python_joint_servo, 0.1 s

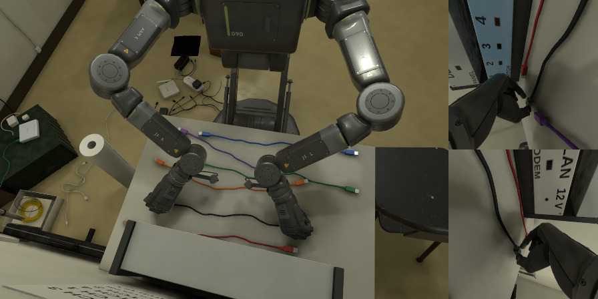R joints 95 22 -124 87 41 -86 68, 572 -244 802, -3 -72 -69, 100 -4 0, 4, tips 16 33 122, 16 61 123, 6 43 74, -10 40 66, -21 39 59. L joints 87 23 -112 84 32 -89 60, 585 224 802, 1 72 -69, -100 2 0, 9, tips 15 -30 124, 16 -64 125, 6 -44 74, -10 -40 66, -21 -39 59. Torso joints 249. Camera 756 89 1653, -41 -15 -90, -17 98 -9
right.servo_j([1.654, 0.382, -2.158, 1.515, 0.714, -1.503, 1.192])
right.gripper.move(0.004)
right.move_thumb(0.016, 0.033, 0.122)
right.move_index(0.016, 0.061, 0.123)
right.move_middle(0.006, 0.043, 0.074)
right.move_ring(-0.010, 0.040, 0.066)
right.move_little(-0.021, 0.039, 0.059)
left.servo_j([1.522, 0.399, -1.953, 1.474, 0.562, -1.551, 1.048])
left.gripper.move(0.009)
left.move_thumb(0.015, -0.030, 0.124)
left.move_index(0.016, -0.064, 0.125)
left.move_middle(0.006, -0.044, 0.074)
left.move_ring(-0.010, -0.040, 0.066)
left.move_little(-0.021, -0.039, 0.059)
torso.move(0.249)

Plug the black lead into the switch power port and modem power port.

right.servo_j([1.640, 0.382, -2.155, 1.507, 0.701, -1.500, 1.195])
right.gripper.move(0.003)
right.move_thumb(0.015, 0.031, 0.123)
right.move_index(0.016, 0.063, 0.123)
right.move_ring(-0.010, 0.040, 0.065)
right.move_little(-0.022, 0.039, 0.059)
left.servo_j([1.514, 0.397, -1.957, 1.467, 0.554, -1.544, 1.054])
left.gripper.move(0.008)
left.move_thumb(0.015, -0.029, 0.124)
left.move_index(0.015, -0.065, 0.125)
left.move_middle(0.006, -0.043, 0.074)
left.move_ring(-0.010, -0.040, 0.067)
left.move_little(-0.021, -0.039, 0.060)
torso.move(0.248)
